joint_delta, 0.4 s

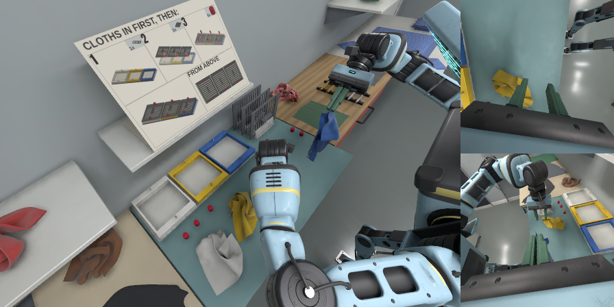R joints 118 30 -62 104 112 -64 -12, 442 33 403, 0 82 -57, 100 0 0, 3. L joints 129 58 -98 109 107 -87 -49, 458 267 197, -6 -14 -99, -98 17 3, 37. Torso joints 428. Base. Camera 280 601 821, 50 -41 -76, -71 -69 -9

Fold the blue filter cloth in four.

R499500500500500500499501 L514452553401601454381497 B500500500
